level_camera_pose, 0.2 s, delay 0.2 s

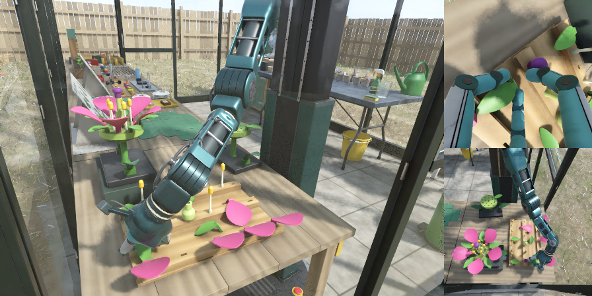R -171 464 492, -34 82 45, 57 -20 80, 27, tips 0 -22 153, 19 11 153, -19 11 153. Base. Camera 509, 2 41 91, 100 -4 0
R457616373466582545557480580027t500500500i500500500m500500500 B500500500

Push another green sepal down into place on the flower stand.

R457616373466583545557480580016t500506500i495497500m504497500
